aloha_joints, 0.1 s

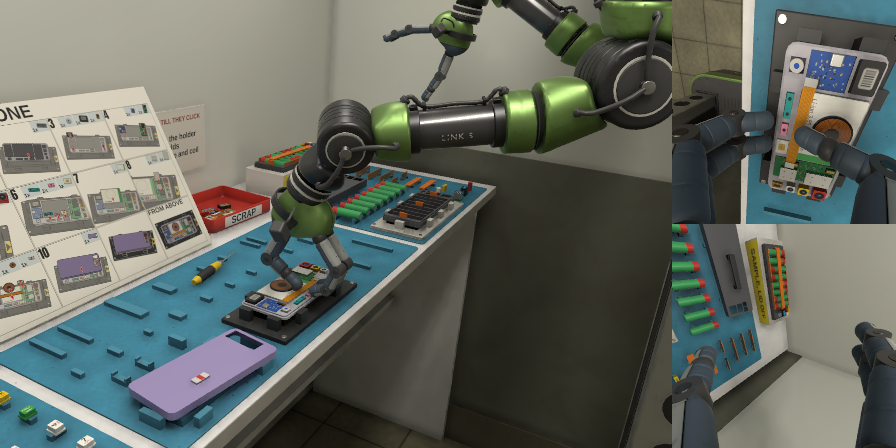R joints 0 -8 130 0 -112 0, 501 -221 302, 77 0 -64, 64 0 77, 126, tips 0 -75 146, 12 74 147, -12 74 147. L joints 26 -11 92 16 -52 150, 392 357 34, -12 0 -99, 99 5 -12, 17, tips 0 17 129, 12 -17 130, -12 -17 130. Torso joints 809. Base. Camera 8 1018 425, 43 -83 -35, -87 -48 6
[0.460, -0.184, 1.603, 0.275, -0.900, 2.621, 0.14, 0.000, 0.017, 0.129, 0.012, -0.017, 0.130, -0.012, -0.017, 0.130, -0.005, -0.140, 2.265, -0.002, -1.952, 0.007, 1.00, 0.000, -0.075, 0.146, 0.012, 0.074, 0.147, -0.012, 0.074, 0.147, 0.809, 0.000, 0.000, 0.000]

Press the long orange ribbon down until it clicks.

[0.457, -0.177, 1.584, 0.268, -0.901, 2.625, 0.27, 0.000, 0.033, 0.137, 0.012, -0.017, 0.130, -0.012, -0.016, 0.131, -0.007, -0.135, 2.263, -0.003, -1.955, 0.008, 1.00, 0.000, -0.076, 0.146, 0.012, 0.074, 0.147, -0.012, 0.074, 0.147, 0.809, 0.000, 0.000, 0.000]
